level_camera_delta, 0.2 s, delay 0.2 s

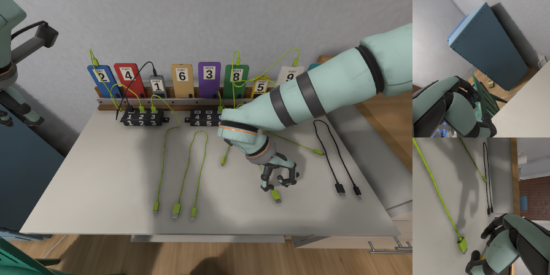R 177 396 163, 12 84 -53, 98 0 21, 15, tips 14 20 90, 14 59 92, 5 36 62. L -325 220 204, 1 100 0, 100 -1 0, 15, tips 14 -20 90, 14 -59 92, 5 -37 62. Base. Head 0 33. Camera 433, 0 77 63, 100 0 0

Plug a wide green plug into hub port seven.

R501535501500499501501t501500500i500500499m500500499 L500500500t500500500i501499500m500500500 B500500500
